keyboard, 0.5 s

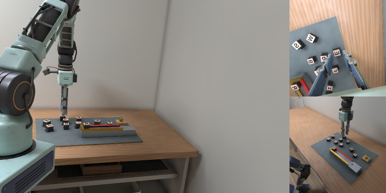R -326 419 1228, 1 100 0, -35 0 94, 34. Camera 482, 3 25 97, 99 -12 0

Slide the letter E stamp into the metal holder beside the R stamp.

> f9 s1
